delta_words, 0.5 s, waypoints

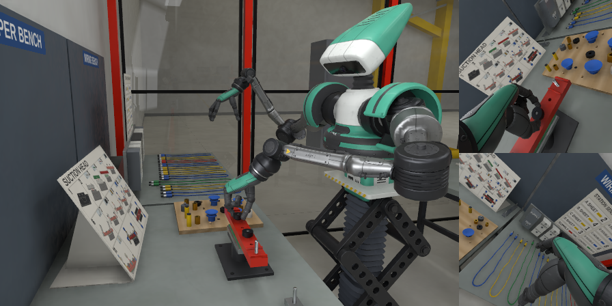R -18 158 1518, -1 100 0, -98 0 -22, 96, tips 15 -12 123, 21 106 124, 4 106 125, -13 107 122, -28 104 102. L 28 364 909, -1 100 1, 95 1 -30, 8, tips 8 -31 123, 23 -65 125, 6 -44 70, -10 -41 62, -22 -40 56. Base. Camera 463, 0 20 98, 100 -1 0

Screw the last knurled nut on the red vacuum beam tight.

R right 0t500500500 L near 1 close 4t489498500i510503500m500500500r500500500l500500499 B500500500
